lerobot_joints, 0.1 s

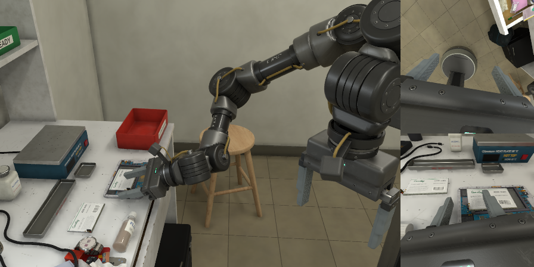R joints 35 54 -75 88 49 -71 -126, 579 -580 32, 60 -71 -37, -68 -69 24, 61. L joints 129 -8 -129 87 -46 41 -172, 528 -6 274, 0 0 -100, 0 -100 0, 110. Torso joints 702. Camera 960 191 656, -56 -67 -49, -76 65 -1
{"right_j1.pos": 34.7, "right_j2.pos": 54.1, "right_j3.pos": -75.5, "right_j4.pos": 87.8, "right_j5.pos": 49.2, "right_j6.pos": -71.2, "right_j7.pos": -126.2, "right_grip.pos": 55, "left_j1.pos": 128.7, "left_j2.pos": -8.1, "left_j3.pos": -129.4, "left_j4.pos": 86.8, "left_j5.pos": -45.9, "left_j6.pos": 40.6, "left_j7.pos": -172.5, "left_grip.pos": 100, "t1.pos": 702.3}

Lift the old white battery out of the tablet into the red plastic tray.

{"right_j1.pos": 25.0, "right_j2.pos": 55.2, "right_j3.pos": -51.7, "right_j4.pos": 92.7, "right_j5.pos": 24.5, "right_j6.pos": -72.1, "right_j7.pos": -117.2, "right_grip.pos": 92, "left_j1.pos": 128.7, "left_j2.pos": -8.2, "left_j3.pos": -129.5, "left_j4.pos": 86.8, "left_j5.pos": -45.9, "left_j6.pos": 40.6, "left_j7.pos": -172.5, "left_grip.pos": 100, "t1.pos": 702.3}
